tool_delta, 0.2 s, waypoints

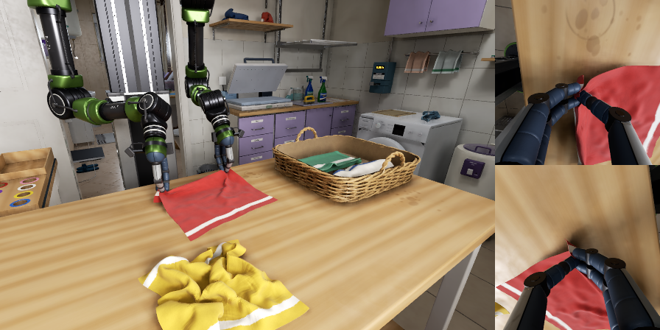R -254 340 688, 3 100 -3, -17 4 98, 0, tips 0 -5 144, 12 2 145, -12 4 148. L -77 338 840, 3 100 -4, 55 -5 -84, 0, tips 0 6 145, 12 -4 146, -12 -3 146. Base. Camera 1263, 0 36 93, 100 0 0

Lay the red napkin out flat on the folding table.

R498497496498501500500t500526483i500480488m500474485 L501503496502500500500t500472482i500522488m500523487 B500499500
